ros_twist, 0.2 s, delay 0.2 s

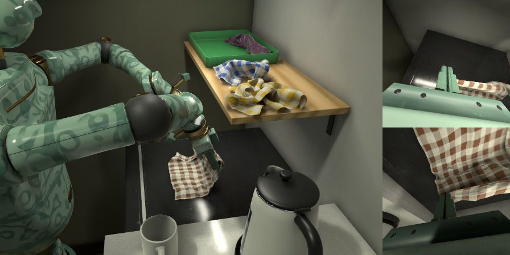R 578 -1 107, 39 -5 -92, 13 99 0, 2. L 589 230 154, 75 0 -66, 0 -100 1, 2. Base. Camera 348 -768 679, 18 86 -48, 98 -21 -1

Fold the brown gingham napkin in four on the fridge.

right_twist: {linear: {x: -0.057, y: 0.012, z: 0.005}, angular: {x: 0.04, y: 0.26, z: -0.01}}
right_gripper: {position: 0.001}
left_twist: {linear: {x: -0.057, y: 0.007, z: -0.008}, angular: {x: -0.03, y: 0.23, z: 0.00}}
left_gripper: {position: 0.002}
cmd_vel: {linear: {x: 0.000, y: 0.000}, angular: {z: 0.00}}
